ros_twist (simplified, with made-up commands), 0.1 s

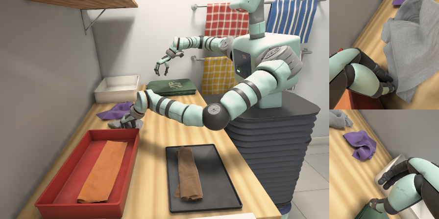R 496 -275 955, 9 0 -100, 98 20 8, 28, tips 12 19 104, 18 60 105, 4 60 105. L 670 133 793, 0 0 -100, -97 23 0, 0, tips 11 -30 105, 15 -43 105, 4 -42 105. Base. Camera 527 884 1258, -3 -90 -43, -100 5 -5

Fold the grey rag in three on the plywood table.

right_twist: {linear: {x: 0.004, y: 0.001, z: -0.002}, angular: {x: 0.00, y: 0.00, z: 0.00}}
right_gripper: {position: 0.029}
right_thumb: {thumb_x: 0.000, thumb_y: 0.000, thumb_z: 0.000}
right_index: {index_x: 0.000, index_y: 0.000, index_z: 0.000}
right_middle: {middle_x: 0.000, middle_y: 0.000, middle_z: 0.000}
left_twist: {linear: {x: -0.003, y: 0.009, z: 0.028}, angular: {x: 0.00, y: 0.00, z: 0.00}}
left_gripper: {position: 0.000}
left_thumb: {thumb_x: 0.000, thumb_y: 0.000, thumb_z: 0.000}
left_index: {index_x: 0.000, index_y: 0.000, index_z: 0.000}
left_middle: {middle_x: 0.000, middle_y: 0.000, middle_z: 0.000}
cmd_vel: {linear: {x: 0.000, y: 0.000}, angular: {z: 0.00}}
